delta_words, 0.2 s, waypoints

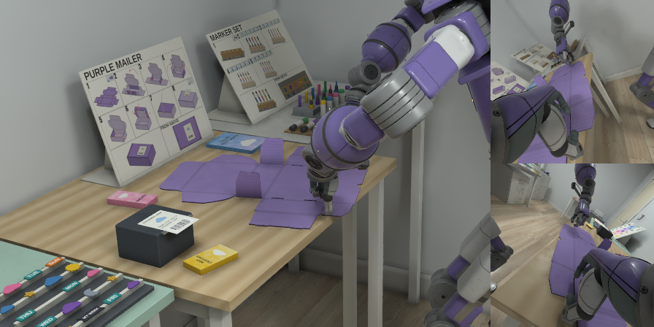R 237 754 1994, -5 100 -8, -50 -10 -86, 21, tips 17 22 107, 17 72 107, 6 43 74, -10 40 66. L 147 751 1670, 0 99 11, -1 11 -99, 21, tips 17 -22 107, 17 -72 107, 6 -44 74, -10 -40 66. Base. Camera 1548, -2 36 93, 100 5 0

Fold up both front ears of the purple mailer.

R right 0 open 1t500500500i500500500m500500500r500500500 L down 2 tipaway 0t500500500i500500500m500500500r500500500 B500500500
